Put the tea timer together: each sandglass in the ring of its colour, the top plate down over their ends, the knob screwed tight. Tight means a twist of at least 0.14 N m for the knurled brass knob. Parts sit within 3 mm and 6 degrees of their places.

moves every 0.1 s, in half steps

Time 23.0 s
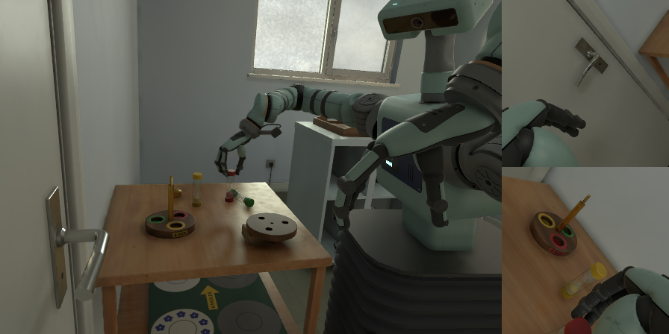C516 R493573478500600500409500460021t513520605i518552606m503555605e544525556 L538532325500600500600500509080t513510603i518411604m503410605e621526305

Rt501509498i499496498m500498499
Rt501513497i499495498m500496499
Rt501506499i500498499m500499499
Ri500497499m500498499
Rt500505499
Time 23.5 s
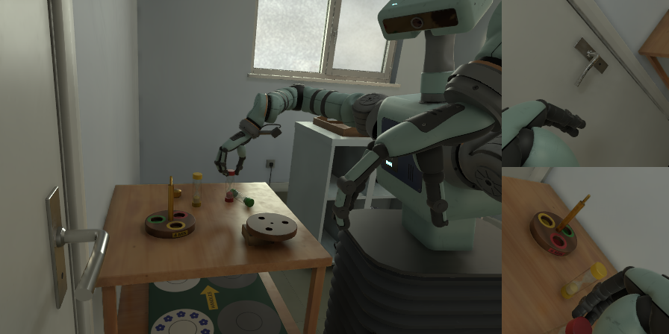C516 R493573478500600500409500460019t513523604i518552605m503555605e544525556 L538532325500600500600500509080t513510603i518411604m503410605e621526305

hold
Rt500504499
hold
hold
R500482496i500497499m501499500
R495468488500502500500t500504499i500498499
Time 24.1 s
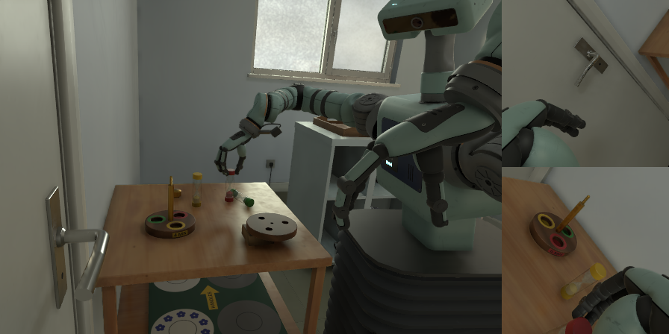C516 R492572478500600500409500460019t513522604i518552605m503555605e543524556 L538532325500600500600500509080t513510603i518411604m503410605e621526305

R487472471500512500500
R477480452500524500500
R466484439500532500500
R458486434500534500500t500503500
R452486435499536502500
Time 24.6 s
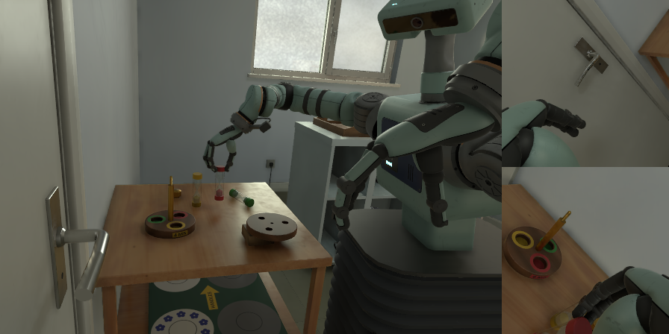C516 R484567464501600500402501481019t513522604i518552605m504555605e529524541 L537532325500600500600500509080t513510603i518411604m503410605e621526305

R450486436501538503500t501504499m500498499
R449488437501538503500t501506499i499497500m500497499
R449490437499536502500
R452494444499532502500
R458500452499528502500i500496499
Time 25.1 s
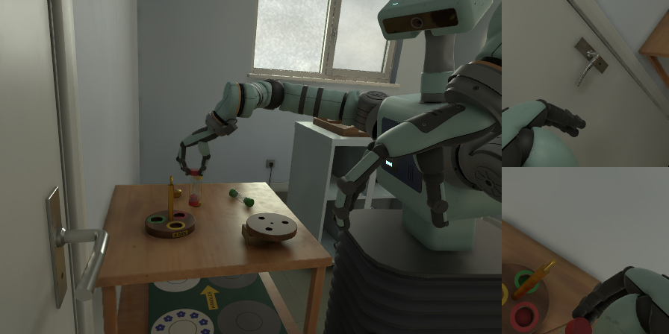C516 R470565447501600500401500515019t513522605i517552606m504555605e517521514 L537532324500600500600500509080t513510603i518411604m503410605e621526305

R468506463499522502500
R478508473499516502500
R489504487
R498500499
hold
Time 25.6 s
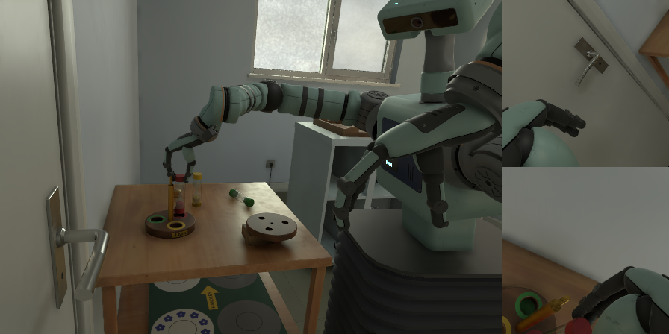C516 R464566440500600500404500528019t513522605i518552605m504555605e516521504 L537532324500600500600500509080t513510603i518411604m503410605e621526305

hold
hold
hold
hold
R499500502
R498504503
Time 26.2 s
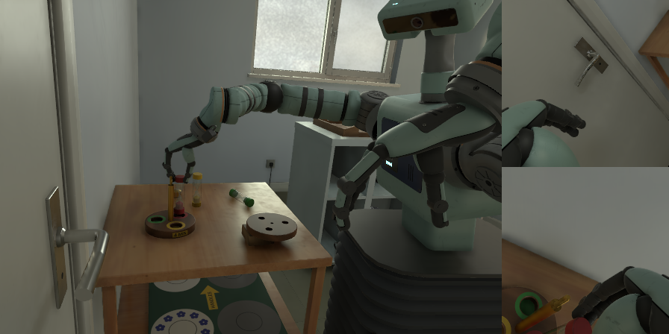C516 R464567440500600500404500527019t513522605i518552605m504555605e515522504 L538532324500600500600500509080t513510603i518411604m503410605e621526305

R501506503
R502508504
R503508502
R503508502
R501508503
